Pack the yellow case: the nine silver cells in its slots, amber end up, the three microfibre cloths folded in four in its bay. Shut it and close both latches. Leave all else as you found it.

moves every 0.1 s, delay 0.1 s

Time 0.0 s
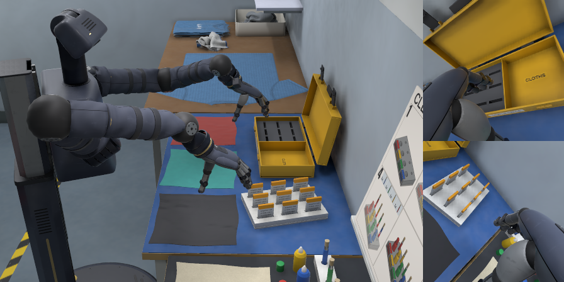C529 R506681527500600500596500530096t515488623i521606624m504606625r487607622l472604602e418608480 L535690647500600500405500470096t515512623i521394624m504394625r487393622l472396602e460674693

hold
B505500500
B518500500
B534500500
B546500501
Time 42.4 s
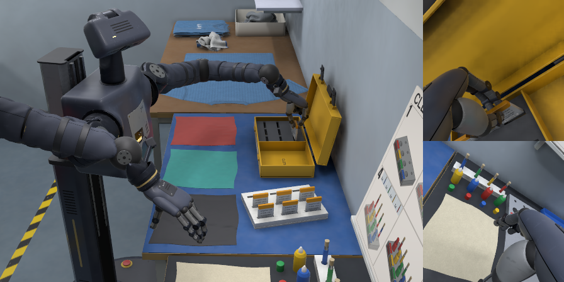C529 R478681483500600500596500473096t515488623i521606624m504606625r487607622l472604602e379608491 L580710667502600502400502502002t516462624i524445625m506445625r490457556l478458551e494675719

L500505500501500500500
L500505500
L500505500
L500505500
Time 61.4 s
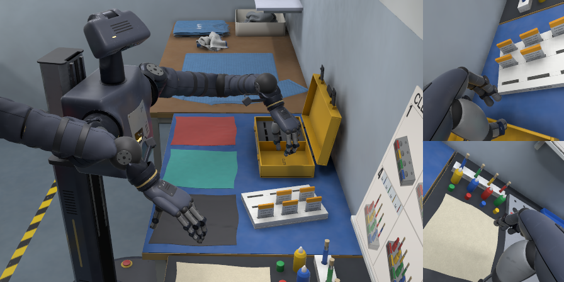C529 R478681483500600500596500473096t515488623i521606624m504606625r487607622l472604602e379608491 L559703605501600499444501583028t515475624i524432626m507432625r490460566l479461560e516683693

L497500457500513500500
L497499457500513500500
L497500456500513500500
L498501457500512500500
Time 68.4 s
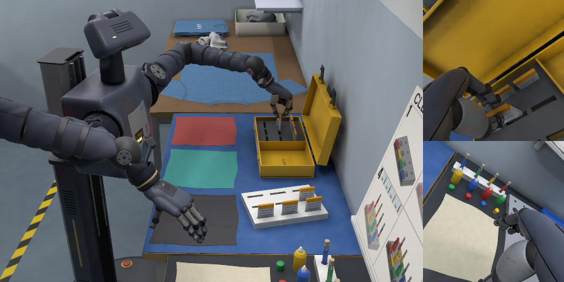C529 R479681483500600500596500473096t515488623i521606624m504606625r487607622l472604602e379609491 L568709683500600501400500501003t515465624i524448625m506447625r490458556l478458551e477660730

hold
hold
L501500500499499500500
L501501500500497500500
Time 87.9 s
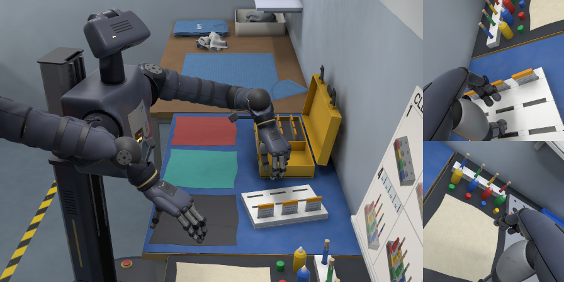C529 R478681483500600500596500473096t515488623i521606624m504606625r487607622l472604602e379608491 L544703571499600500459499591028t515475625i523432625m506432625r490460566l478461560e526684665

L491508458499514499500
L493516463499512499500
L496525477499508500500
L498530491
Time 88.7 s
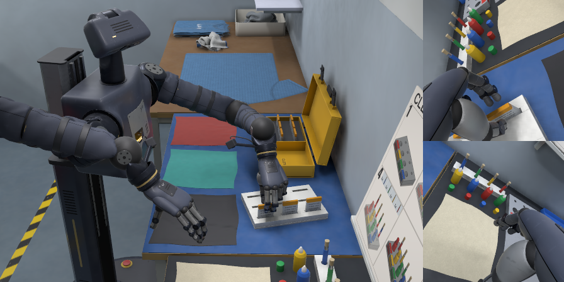C529 R478681483500600500596500473096t515488623i521606624m504606625r487607622l472604602e379608491 L539719553500600500479500598028t515475625i523432625m506432625r490460566l478461560e524691653

hold
hold
Lt500495500i500504500m500503501
Lt500494500i500505500m500504501
Lt500494500m500504500
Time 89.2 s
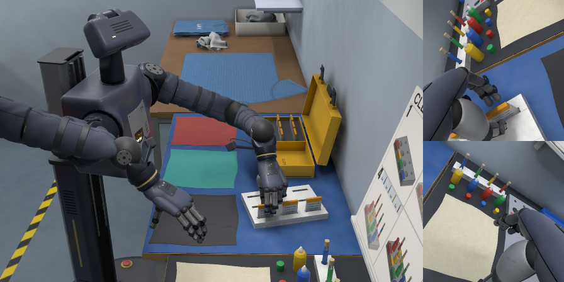C529 R478681483500600500596500473096t515488623i521606624m504606625r487607622l472604602e379608491 L539719553500600500479500598024t515473625i524434625m506433625r490460566l478461560e524691653

Lt500495500i500505500m500506500
Lt500495500i500505500m500506500
Lt500495500i500505500m500505500
Lt500495500i500505500m500506500
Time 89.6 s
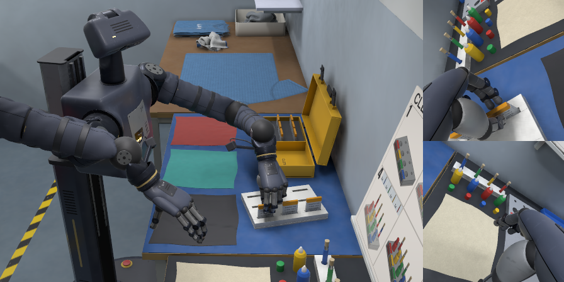C529 R478681483500600500596500473096t515488623i521606624m504606625r487607622l472604602e379608491 L539719553500600500478500598011t515466625i524440625m506440626r490460566l478461560e524691653

Lt499495500i500505500m500506500
Lt499495500i500505500m500506500
Lt500500499i500506500m500500499
Lt500494498i500502499m500503498
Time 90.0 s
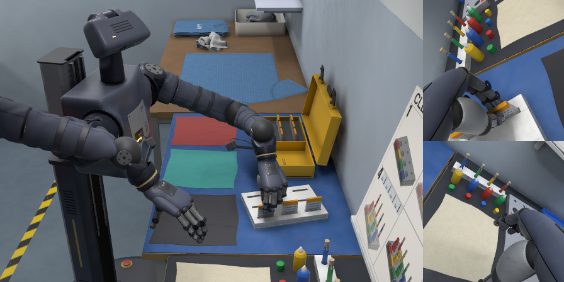C529 R478681483500600500596500473096t515488623i521606624m504606625r487607622l472604602e379608491 L539718553500600499478500598004t515464626i524445626m506445626r490460566l478461560e524691653

Lt501489496i499503498m500505497r500500499l501499499
Lt501483495i499504497m499507497r500500497l501500497
Lt502483495i498506498m499508497
Lr500500497l501500497
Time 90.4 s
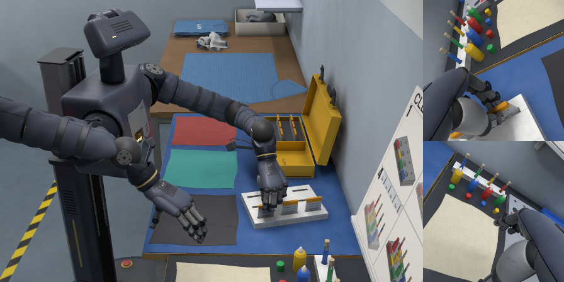C529 R478681483500600500596500473096t515488623i521606624m504606625r487607622l472604602e379608491 L539719553500600500478500598003t515462625i524445625m506445626r490460564l479461558e524691653

Li498507498r500500497l501499497
Lt501485495i499507497
Lr500500497l500500498
Lr500499497l500500498
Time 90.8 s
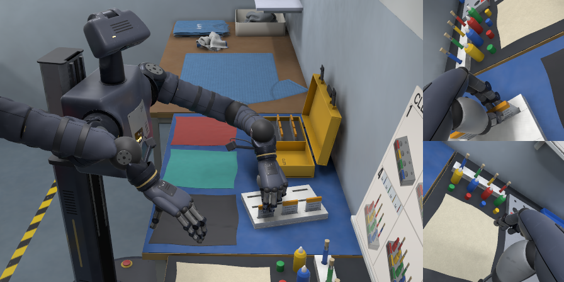C529 R478681483500600500596500473096t515488623i521606624m504606625r487607622l472604602e379608491 L539719553500600500479500598002t515462625i524445625m506445626r490460560l479461554e524691653

L500499500
L500492500
L500484500r500499498l500499498
L500475500
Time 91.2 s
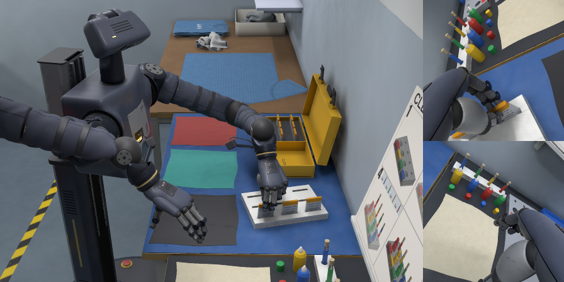C529 R479681483500600500596500473096t515488623i521606624m504606625r487607622l472604602e379608491 L540715553500600499478500598002t515462625i524445625m506445626r490459558l479460553e525690653

L500468501
L500461502r499499499l500499499e508477497
L500459505501499500500
L501466518501495500500
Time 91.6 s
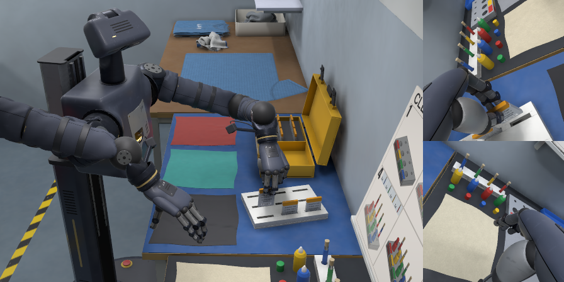C529 R479681483500600500596500473096t515488623i521606624m504606625r487607622l472604602e379608491 L540700554500600500478500598002t515462625i524445625m506445626r490458556l478459551e528681651

L502478532500491500500
L503489542500489500500
L503497545500489500500
L503501545500488500500
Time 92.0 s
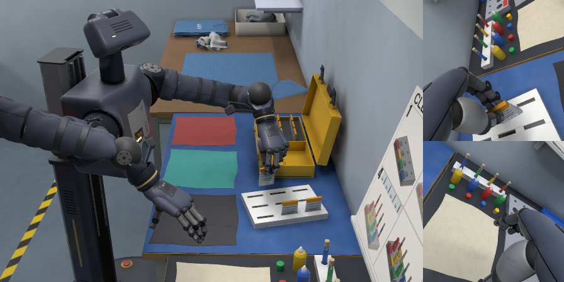C529 R479681483500600500596500473096t515488623i521606624m504606625r487607622l472604602e379608491 L542694572501600499462501592002t515462625i524445625m506445626r490458556l478459551e527680665

L503501544500488500500
L503501545501488501500
L503501545501489501500
L503501545500489500500
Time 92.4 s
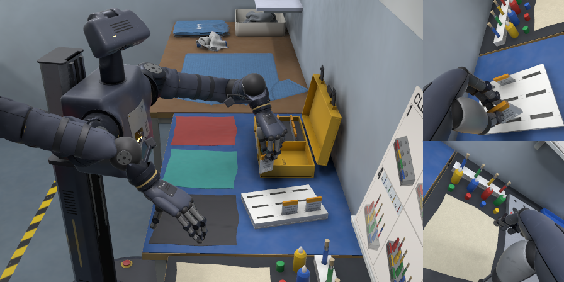C529 R478681483500600500596500473096t515488623i521606624m504606625r487607622l472604602e379608491 L543694589500600500448500585002t515462625i524445625m506445626r490458556l478459551e522680682

L503500545500488500500
L503501545501488500500e479493538
L503501545501488500500e477491537
L503501545500488500500
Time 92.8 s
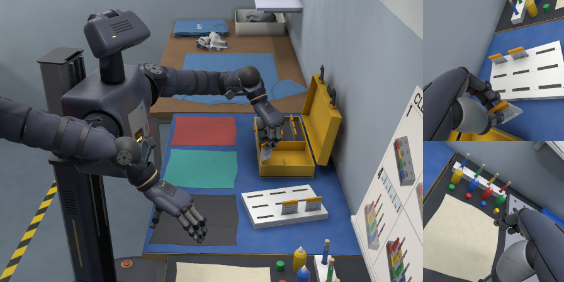C529 R478681483500600500596500473096t515488623i521606624m504606625r487607622l472604602e379608491 L546695609501600500433501574002t515462625i524445625m506445626r490458556l478459551e513678699

L503500545500488501500
L503500545500488501500
L503500544501488500500
L503501545501489500500
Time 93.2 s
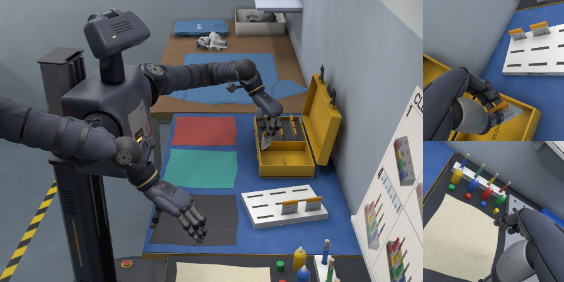C529 R479681483500600500596500473096t515488623i521606624m504606625r487607622l472604602e379608491 L548695628500600500421500561002t515462625i524445625m506445626r490458556l478459551e501674714

L503501545500489500500
L503501545500488500500
L502501545501488500500
L503500545501488500500
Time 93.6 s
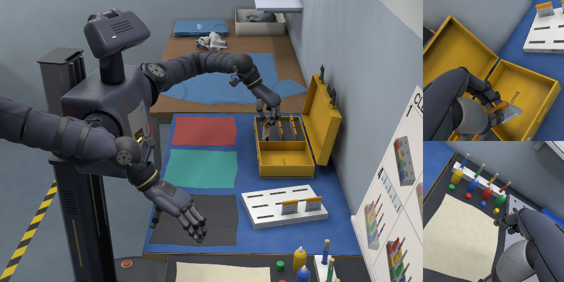C529 R478681483500600500596500473096t515488623i521606624m504606625r487607622l472604602e379608491 L550695648500600500411500546002t515462625i524445625m506445626r490458556l478459551e486666725

L503500545500488500500
L503501545500488500500
L503501545500488500500
L503501545500488500500
